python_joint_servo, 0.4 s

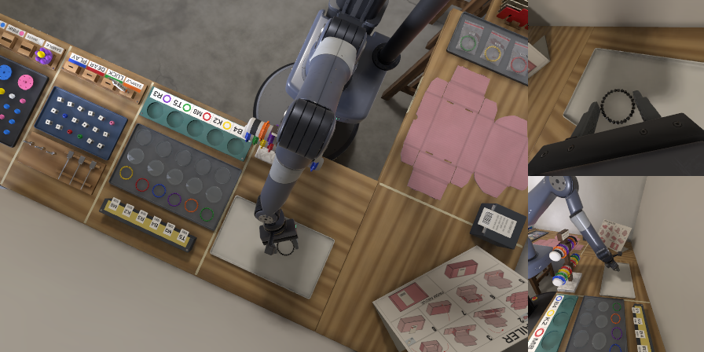R joints -1 60 84 80 29 76, 634 115 68, 44 49 -75, 60 -78 -16, 62. Torso joints 541. Base. Camera 512 -11 1108, -6 -4 -100, -41 91 -1
arm.servo_j([-0.011, 1.044, 1.464, 1.401, 0.512, 1.324])
arm.gripper.move(0.062)
torso.move(0.541)
base.move(0.000, 0.000, 0.000)

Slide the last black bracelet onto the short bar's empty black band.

arm.servo_j([0.261, 0.919, 1.614, 1.299, 0.817, 1.589])
arm.gripper.move(0.058)
